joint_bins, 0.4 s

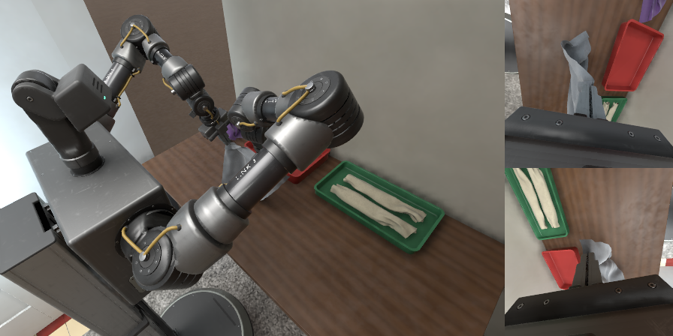R joints 122 17 -112 123 -69 1 104, 495 -127 1149, 33 0 -94, -94 0 -33, 2. L joints 122 17 -110 125 -69 1 106, 481 124 1149, 32 0 -95, 95 -1 32, 2. Torso joints 832. Base. Camera 44 -563 1755, 45 57 -68, 72 -68 -9

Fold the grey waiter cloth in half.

162 127 128 131 129 136 132 8 157 131 132 126 125 134 124 5 128 128 128 128
